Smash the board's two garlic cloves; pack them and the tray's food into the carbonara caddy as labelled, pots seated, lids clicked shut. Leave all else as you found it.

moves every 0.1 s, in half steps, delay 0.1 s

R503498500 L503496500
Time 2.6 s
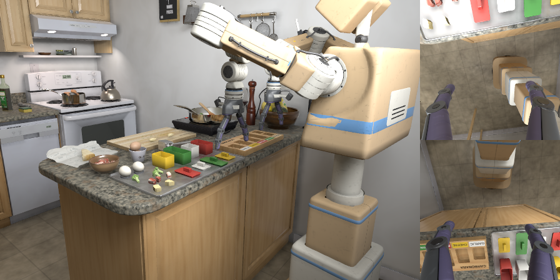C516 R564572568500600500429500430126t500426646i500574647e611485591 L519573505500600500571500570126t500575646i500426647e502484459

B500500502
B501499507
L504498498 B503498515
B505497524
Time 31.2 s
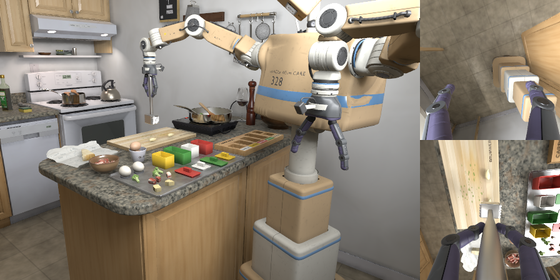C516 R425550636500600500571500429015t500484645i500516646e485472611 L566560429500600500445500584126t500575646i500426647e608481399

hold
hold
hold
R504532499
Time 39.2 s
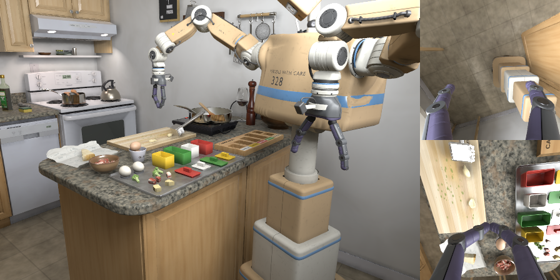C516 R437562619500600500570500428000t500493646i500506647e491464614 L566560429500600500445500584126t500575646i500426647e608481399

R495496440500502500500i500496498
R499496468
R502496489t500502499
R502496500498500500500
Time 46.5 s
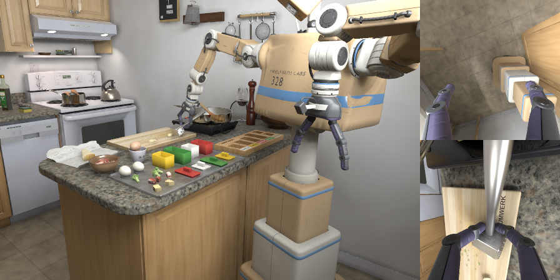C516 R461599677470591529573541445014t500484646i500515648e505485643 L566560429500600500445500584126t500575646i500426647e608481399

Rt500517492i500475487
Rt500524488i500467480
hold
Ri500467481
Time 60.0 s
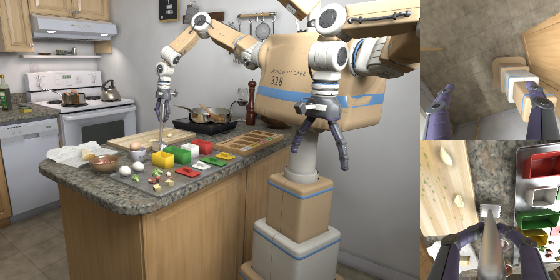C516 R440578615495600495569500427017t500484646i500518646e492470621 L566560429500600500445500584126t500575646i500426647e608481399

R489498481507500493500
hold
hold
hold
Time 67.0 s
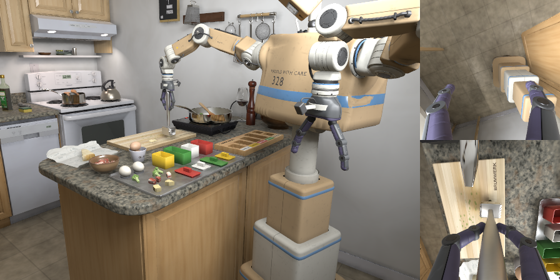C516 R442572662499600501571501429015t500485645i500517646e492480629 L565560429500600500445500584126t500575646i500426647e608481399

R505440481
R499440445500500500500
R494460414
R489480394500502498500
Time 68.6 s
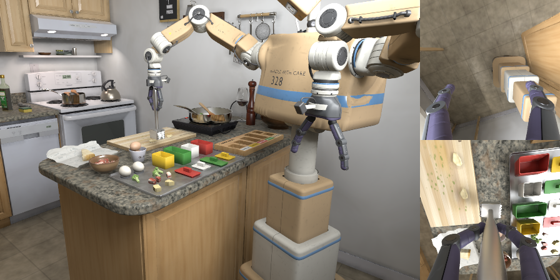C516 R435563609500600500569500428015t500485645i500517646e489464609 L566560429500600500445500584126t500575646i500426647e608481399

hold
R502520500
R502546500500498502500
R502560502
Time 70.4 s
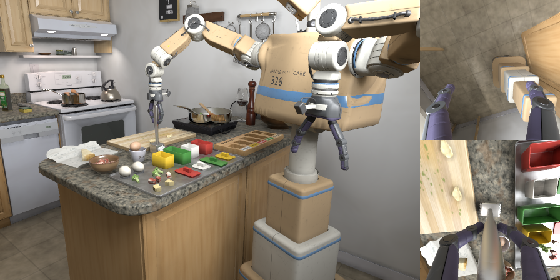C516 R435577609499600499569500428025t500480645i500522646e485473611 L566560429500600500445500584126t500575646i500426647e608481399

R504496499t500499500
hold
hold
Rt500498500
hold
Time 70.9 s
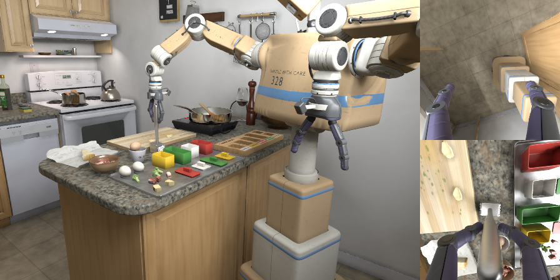C516 R435577609500600499569500428028t500478645i500522646e485473611 L566560429500600500445500584126t500575646i500426647e608481399

hold
R504496499502500500500t500503500i500496500
R504496501t500503501
Rt500503501i500496501
R504496501500498500500t500504500i500496500
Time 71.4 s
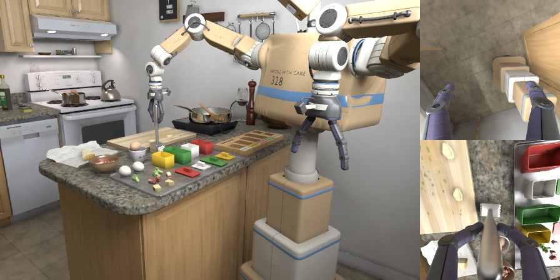C516 R436577609500600500569500428022t500480646i500520647e484473611 L566560429500600500445500584126t500575646i500426647e608481399

Rt500505500i500495500
Rt500501499i500498499
R504496499t500505498i500490497
Rt500510496i500483493
Rt500513495i500480492
R507494503t500513495
R523492519497500505500t500513495i500481492
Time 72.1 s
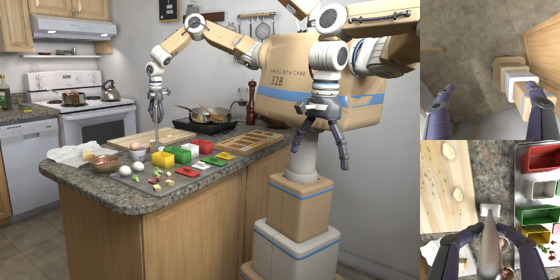C516 R436577609500600500570500428018t500482646i500517646e485472611 L566560429500600500445500584126t500575646i500426647e608481399

R543492540491500509500
R564496559486500514500e563484589
R576506571482500517500e578490599
R580522572482500517500e577502589
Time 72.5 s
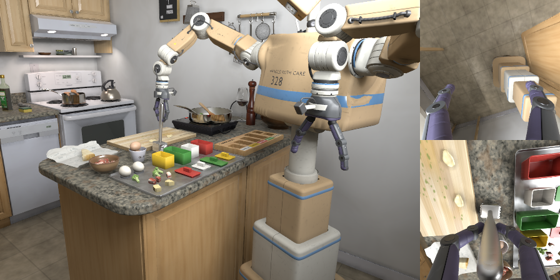C516 R444577619492599493570500428018t500483646i500517646e497469628 L566560429500600500445500584126t500575646i500426647e608481399

R577540567482500517500e566514573
R573556563482500517500e554526558
R566570558483500519500e538540549
R555578552483500519500
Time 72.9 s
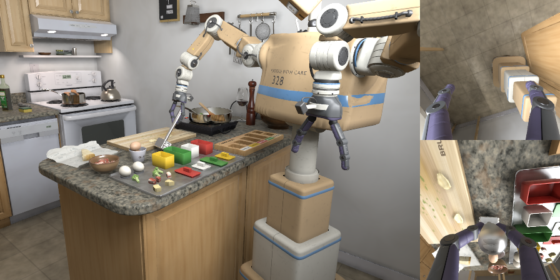C516 R458584630481596481570500428017t500483646i500517646e507472639 L566560429500600500445500584126t500575646i500426647e608481399

R550582547485500519500
R540578534486500516500
R528570526488502514500
R519560515491502509500
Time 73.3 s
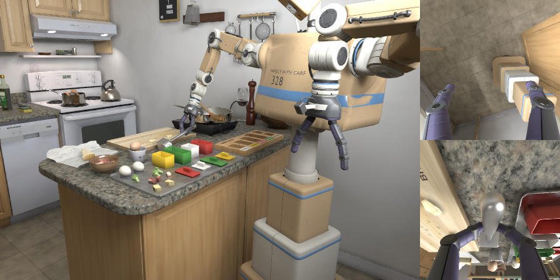C516 R467603640468590469570500428017t500483646i500517646e509490647 L566560429500600500445500584126t500575646i500426647e608481399

R513550508495500507500
R509530503497500505500
R504508501
hold
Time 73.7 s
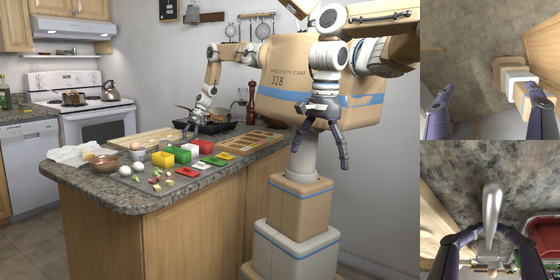C516 R469612641464587465570500428017t500483646i500517646e508499647 L566560429500600500445500584126t500575646i500426647e608481399

hold
R502494500t500507498i500490497
Rt500501500i500499500
R502494500t500498500i500502500
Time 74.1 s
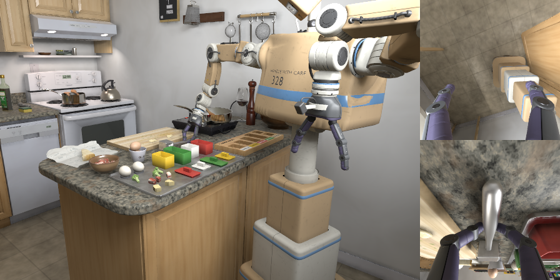C516 R469612641464587465569500428019t500482646i500517646e508499647 L566560429500600500445500584126t500575646i500426647e608481399

R502490500t500496500i500504500
R502470500502500500500t500490500i500509500
R504452499504500497500t500490500i500510500
R502448500512500488500t500494500i500507500
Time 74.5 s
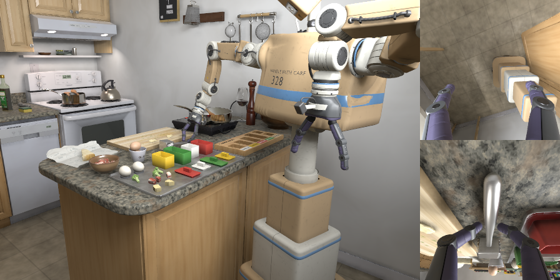C516 R469607642465587467569500428035t500473646i500525647e509493647 L566560429500600500445500584126t500575646i500426647e608481399

R502454498521500477500
R499458496526500472500
R499458496528500469500
R499460496528500471500
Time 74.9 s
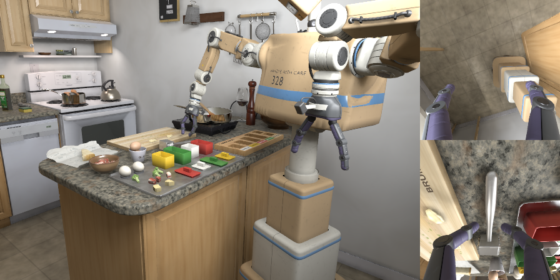C516 R469599641481597482569500428040t500471646i500528647e509481644 L566560429500600500445500584126t500575646i500426647e607481399

R499460496528500471500
R502466498525500476500
R502472498517500481500
R504484499510500488500
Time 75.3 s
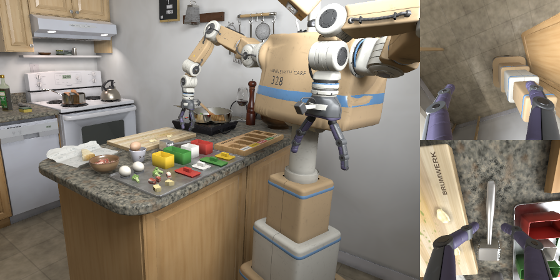C516 R469592641498600499569500428040t500471646i500528647e505476639 L566560429500600500445500584126t500575646i500426647e607481399

hold
hold
hold
hold
hold
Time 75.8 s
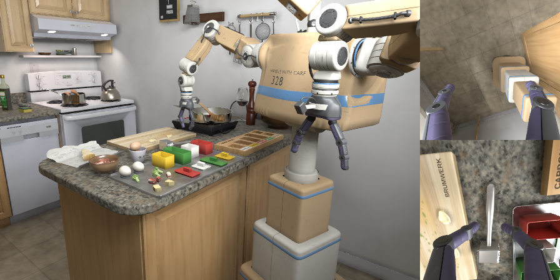C516 R469592641500600500569500428040t500471646i500528647e504476639 L566560429500600500445500584126t500575646i500426647e608481399

Rt500493502i500507502
Rt500478504i500521504
Rt500464502i500536502
Rt500462498i500538498
Rt500475496i500528496
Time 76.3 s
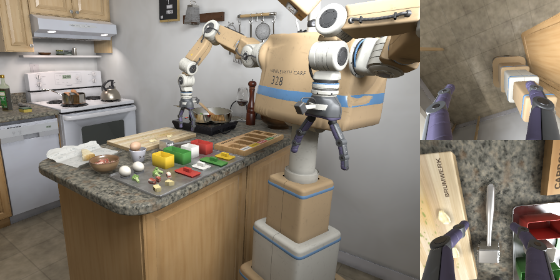C516 R469592641500600500569500428092t500444650i500553651e504476639 L566560429500600500445500584126t500575646i500426647e608481399

Rt500488497
Rt500495498
hold
Rt500499500
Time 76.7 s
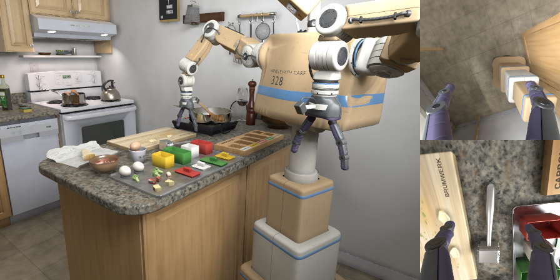C516 R469592641500600500569500428126t500425646i500573647e504476639 L566560429500600500445500584126t500575646i500426647e608481399

R502496500500502500500t500506500i500494500
R502492500500516500500t500513500i500488500
R502486500500534500500
R504480499500550500500t500510499i500490499
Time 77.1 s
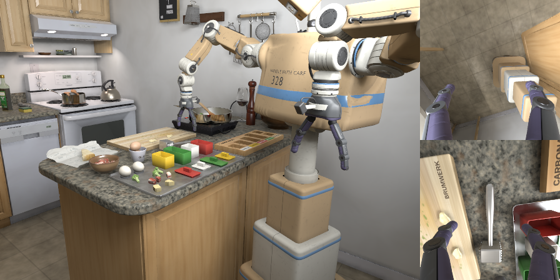C516 R469591641500600500560500420110t500436646i500563647e505476639 L566560429500600500445500584126t500575646i500426647e608481399

R504478499500562500500t500507500i500490500
R504476499500568500500t500506500i500489500
R504478499500568500500t500505500i500488500
R502480500500556500500t500506500i500489499
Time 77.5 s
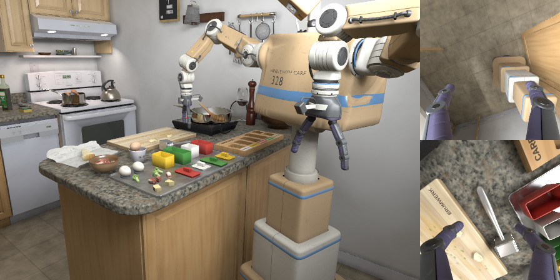C516 R469587641500600500518500402090t500444646i500551647e507475641 L566560429500600500445500584126t500575646i500426647e608481399

R502484500500542500500t500507500i500489494
R502490500500524500500t500508500i500488489
Rt500508499i500487485
Rt500508496i500496493
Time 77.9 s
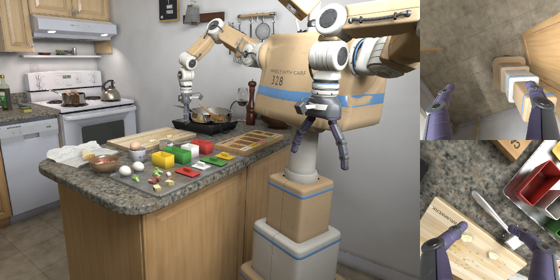C516 R469585641501600500498500400066t500453646i500535637e508474641 L566560429500600500445500584126t500575646i500426647e608481399

R504496499t500508493i500496494
Rt500508490
Rt500505493
R502496498t500503495
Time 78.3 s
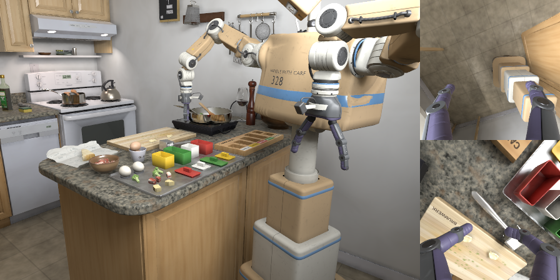C516 R469585641501600500498500400052t500463636i500531631e508474641 L566560429500600500445500584126t500575646i500426647e608481399

R493498493498506502500t500503496
R479502483499514504500t500503496e487510496
R463504473497522505500t500504496e479518493
R450506463493532507500t500501502i500496499e475530496
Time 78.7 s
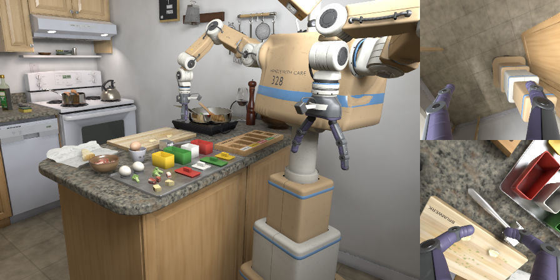C516 R464586638499600499489499401048t500467632i500531631e506476640 L566560429500600500445500584126t500575646i500426647e608481399

R438508451489544508500t500499501i500500499e475540498
R430508444485556508500t500501499i500501500e473548498
R432508442481566509500i500502500e478552499
R430506444477578508500e482560503
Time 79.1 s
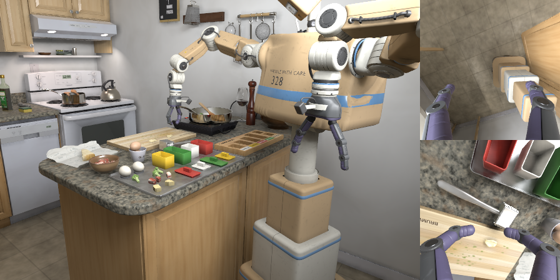C516 R450588627491599491453488413047t500468631i500531630e501485640 L566560429500600500445500584126t500575646i500426647e608481399

R438504451472584502500t500500499e484564501
R446500464467592499500
R454500477465598495500
R463498494464600491500
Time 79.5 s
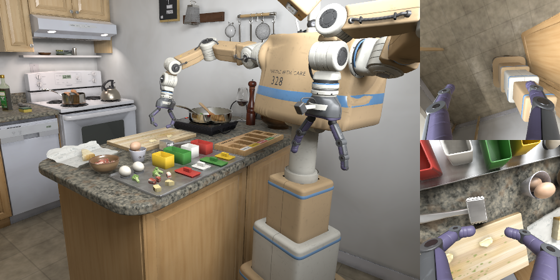C516 R437589619482596478410475463047t500468630i500531630e500498641 L566560429500600500445500584126t500575646i500426647e608481399

R474498512464600488500
R484498525463596486500e520556513
R497500533465586485500e525548514
R505500542470578487500e527536516
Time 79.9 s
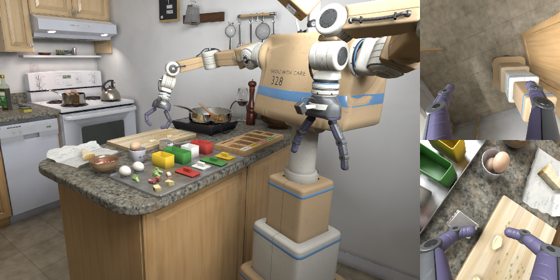C516 R433590624474591469407485534047t500468630i500531630e503509644 L566560429500600500445500584126t500575646i500426647e608481399

R504494536474564490500
R507496529480548491500
R507496517487530494500
R506496509493516497500
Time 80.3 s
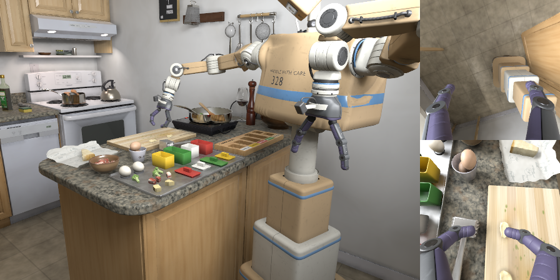C516 R433590630468588466425499567047t500468630i500531630e507514645 L566560429500600500445500584126t500575646i500426647e608481399

hold
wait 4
R504494499
hold
hold
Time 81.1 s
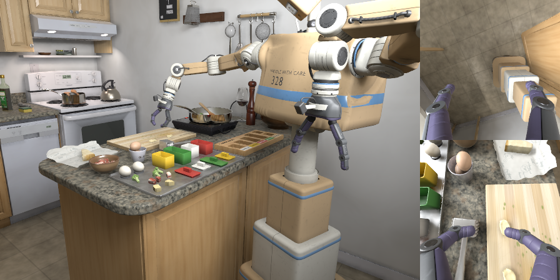C516 R433590630468588466427500568047t500468630i500531630e507515646 L566560429500600500445500584126t500575646i500426647e608481399

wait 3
Re497506496
R504500497
R498518498503500495500e479504483
R494534501507500493500e466504475
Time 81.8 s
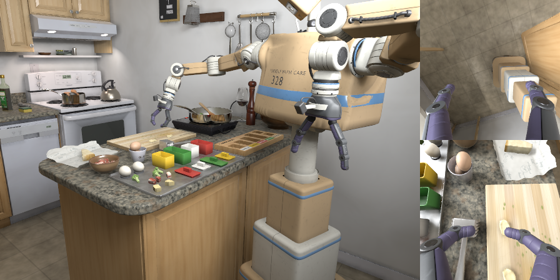C516 R433591630468588466427500568047t500468630i500531630e506516644 L566560429500600500445500584126t500575646i500426647e608481399

R489538506507502495500
R487540510
R486540512
R489542510500500498500e444520440
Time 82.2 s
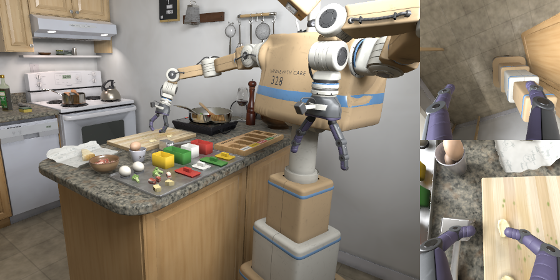C516 R429600632471591469428500569047t500468630i500531630e498519637 L566560429500600500445500584126t500575646i500426647e608481399

R491536507e440514430
R480518513502500502500e454508440
R480512515505500503500
R494508511
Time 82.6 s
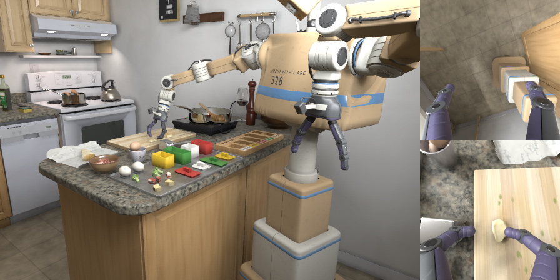C516 R425607634471590468427501569047t500468630i500531630e489521626 L566561429500600500445500584126t500575646i500426647e608481399

R503504506502500500500
R506500501
hold
hold
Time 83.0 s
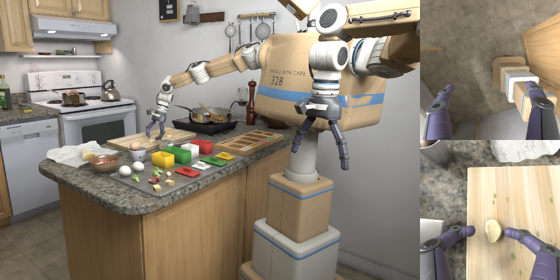C516 R425608635471591469427500569047t500468630i500531630e488522625 L566560429500600500445500584126t500575646i500426647e608481399

hold
hold
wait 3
R500514502t500499501i500499500
R499528506t500502500i500496499
